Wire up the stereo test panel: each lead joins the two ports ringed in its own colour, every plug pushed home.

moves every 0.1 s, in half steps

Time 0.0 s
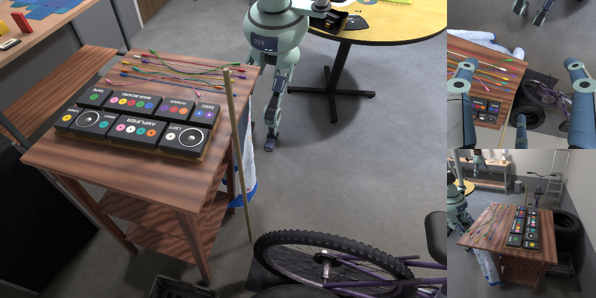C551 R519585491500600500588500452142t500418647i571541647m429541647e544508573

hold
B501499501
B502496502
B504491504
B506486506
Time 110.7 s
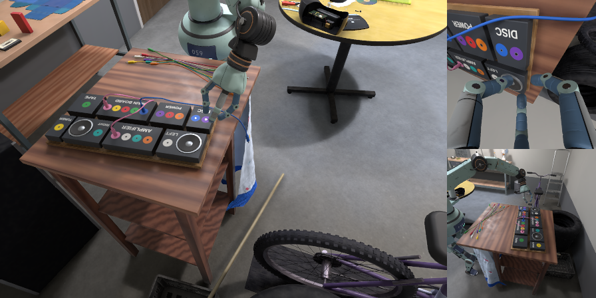C551 R485632389454585473571517432032t500476646i522512646m480512646e489556486

R527478514475554484500t500503499i496498499m504498499
R529486516475552484500t500516493i480489490m519489490
R531490518475552484500t500502499i498499499m502499499
R531494518475554484500t500495502i504502503m495503503
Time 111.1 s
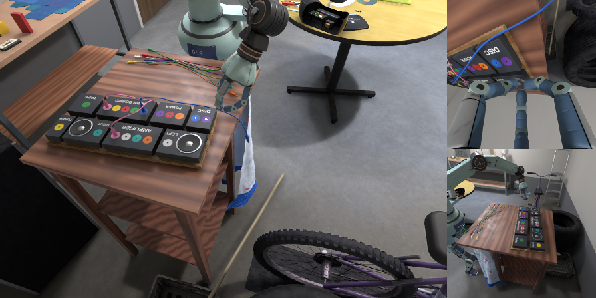C551 R492629392454585475538494408010t500486643i511506641m490506641e492554487

R531498520475554486500i509505505
R533502520475554486500t500496502
R533504520475554484500
R533508522475552484500
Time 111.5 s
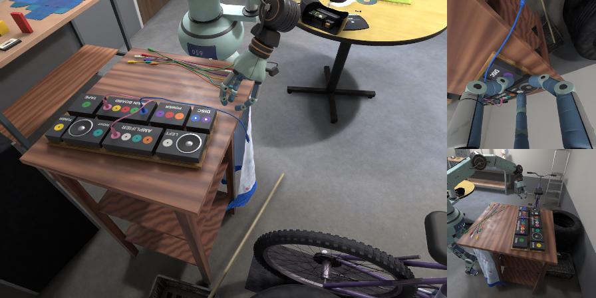C551 R499629397453586478497474404029t500477647i520511646m481511647e496554488

R533512522475552484500
R531518520475552484500
R533522520475554484500
R531524520475556484500
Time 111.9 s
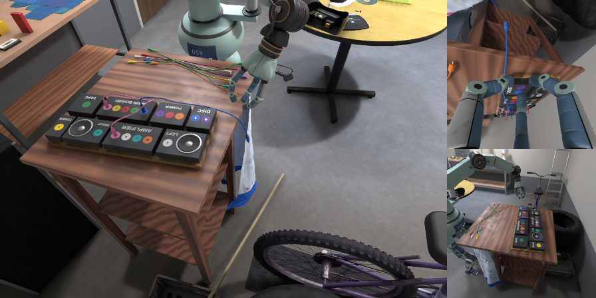C551 R506632401455587480456459420029t500477647i520511646m481511647e499554490

R529526518475554484500
R529530518473554484500
R525532516475552486500
R521536513475552486500
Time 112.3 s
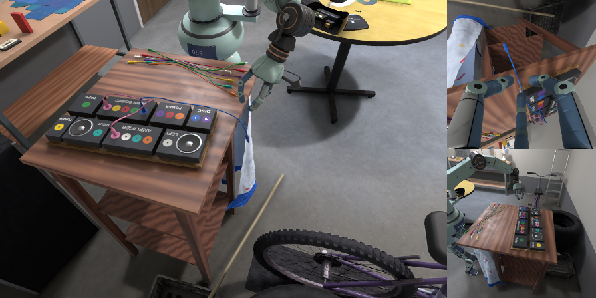C551 R513639405456588481425453454029t500477647i520511646m481511647e502555490

R521540511477546487500
R519542509485532489500
R518546507490520493500
R514544505
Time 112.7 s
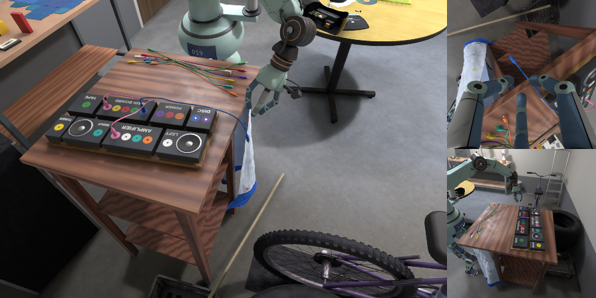C551 R517648407458589481413455482029t500477647i520511646m481511647e504558489

R508534502
R502516500
R500504500
hold
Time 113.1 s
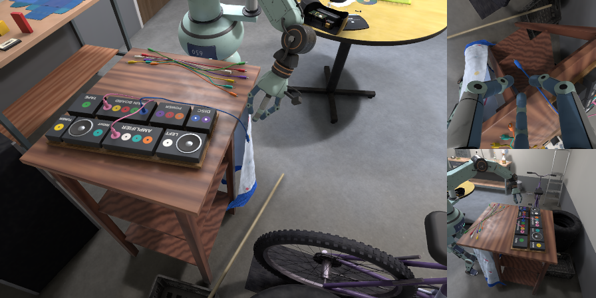C551 R518653408458589481413455482029t500477647i520511646m481511647e505561488

hold
R496516494500504498500
R495532490502508498500
R493538488502510498500
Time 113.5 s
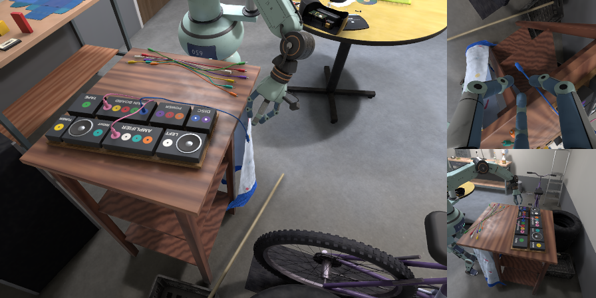C551 R517658406458589483411456485029t500477647i520511646m481511647e505564487

R493538488502510498500
R495538490502508498500
R495536490502508498500
R496522494
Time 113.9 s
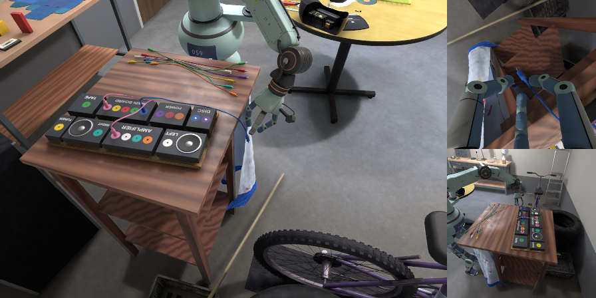C551 R516665404458590487410457490029t500477647i520511646m481511647e506573483

R498508498
hold
hold
R496510498500506498500t500503499i498499499m503498499
R490518495500514498500t500508497i491495496m510494496
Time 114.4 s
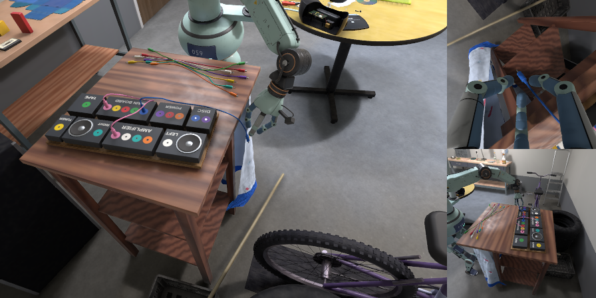C551 R515667404459590488410458492029t500478647i520511646m481511646e505575483

R488522495500516498500t500503499i496498499m504498499
R490522495500514498500t500507497i490495496m509495495
R490522495500514498500t500497502i503502503m495503503
R490520495500514498500m495503503
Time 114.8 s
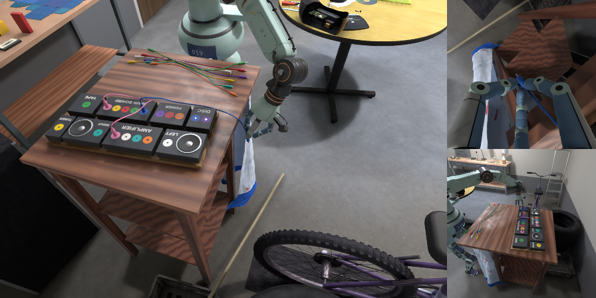C551 R513671403459591493409459503013t500484644i512507644m488507643e505582480

R492512496i506503503
R498504500500502500500
hold
hold
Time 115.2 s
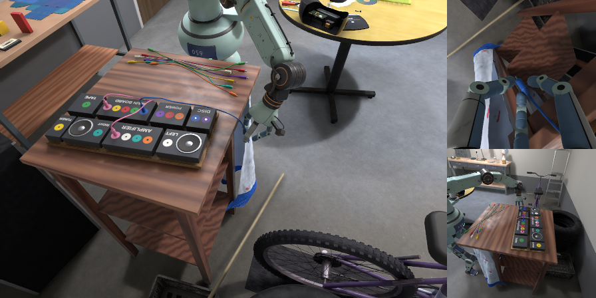C551 R512673403459591495409460506024t500480647i518510647m483510647e504584480

hold
hold
R500500498
hold
R500500498
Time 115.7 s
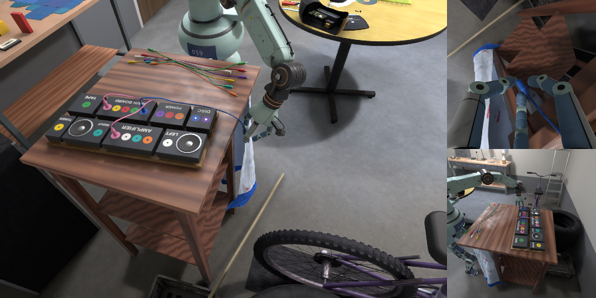C551 R512673402459591495409460506025t500480647i518510647m483510647e504584480

hold
hold
R500500502t500505500i495497500m505497500
hold
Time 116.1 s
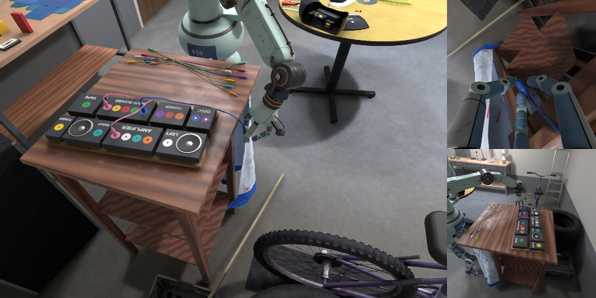C551 R512673402459591495409460506020t500482647i516509647m485509647e504584480

Rt500505500i495497500m505497500
Rt500505500i495497500m505497500
Rt500505500i495497500m505497500
Rt500505500i499500500m501499500
